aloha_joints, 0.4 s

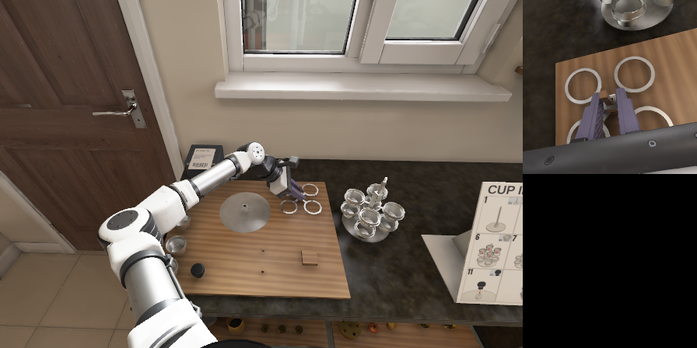R joints -30 77 94 85 64 60 64, 746 -286 43, -20 -68 -71, -96 29 -1, 18. Torso joints 643. Base. Head -15 43. Camera 250 -22 640, 71 -19 -68, -26 -97 0
[-0.518, 1.339, 1.633, 1.477, 1.113, 1.041, 1.110, 0.16, 0.643, 0.000, 0.000, 0.000, -0.263, 0.749]

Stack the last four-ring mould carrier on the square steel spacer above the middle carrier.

[-0.527, 1.428, 1.571, 1.538, 1.074, 1.078, 1.018, 0.00, 0.643, 0.000, 0.000, 0.000, -0.263, 0.749]
